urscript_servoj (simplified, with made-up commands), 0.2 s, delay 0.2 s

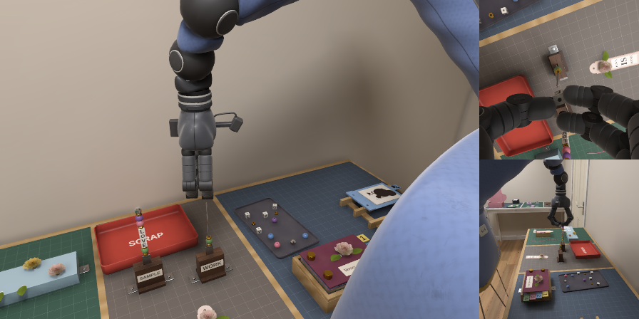R joints 129 11 -103 119 -66 31 47, 536 118 233, 0 0 -100, -89 45 0, 3, tips 0 -15 158, 15 13 160, -15 8 159. Torso joints 599. Camera -28 330 609, 78 -42 -46, -48 -88 -1
servoj([2.2531, 0.1882, -1.7943, 2.0788, -1.1504, 0.5393, 0.8244])
rq_move(250)
set_thumb([0.000, -0.015, 0.158])
set_index([0.015, 0.013, 0.160])
set_middle([-0.015, 0.008, 0.159])
set_torso([0.599])

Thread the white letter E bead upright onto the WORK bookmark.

servoj([2.2314, 0.1800, -1.8114, 2.0802, -1.1492, 0.5218, 0.8009])
rq_move(255)
set_thumb([0.000, -0.011, 0.157])
set_index([0.015, 0.009, 0.158])
